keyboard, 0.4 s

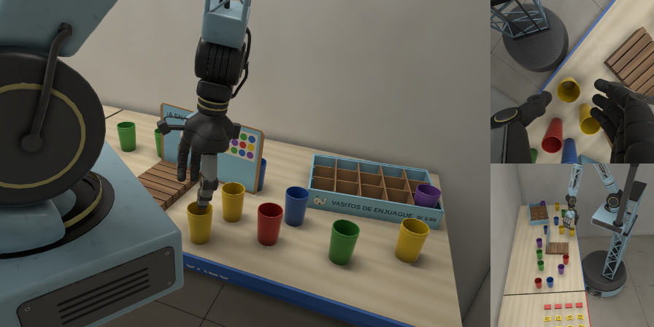R -78 439 683, -15 99 -1, -28 -4 96, 75, tips 0 -50 176, 30 48 178, 0 48 178, -30 48 178. Base. Camera 584, 3 49 87, 100 -5 0

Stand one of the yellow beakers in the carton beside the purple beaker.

> d2 f1 s5 k1 q2 l2
